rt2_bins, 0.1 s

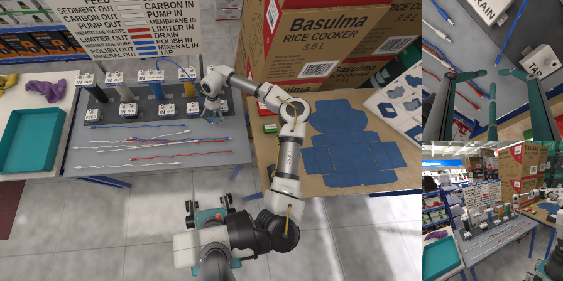R 628 -103 825, -10 -2 -100, 20 -98 0, 32, tips 0 -22 199, 19 11 199, -19 12 199. Base. Camera 158 -15 1737, 35 -5 -93, -16 -99 0

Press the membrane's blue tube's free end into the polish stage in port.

0 135 130 120 128 126 136 209 128 128 128 128 128 128 128 128 128 128 128 128
